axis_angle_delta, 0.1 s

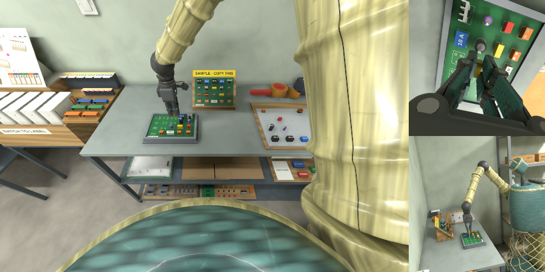R 682 104 100, -1 -1 -100, -100 8 1, 11. Base. Camera 128 -6 553, 65 -5 -76, -7 -100 0

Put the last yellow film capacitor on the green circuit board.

position: 0.1 1.4 -0.5; rotation: 0.87 -0.49 0.03 0.3; gripper: 0.0
base: 0.0 0.0 0.0
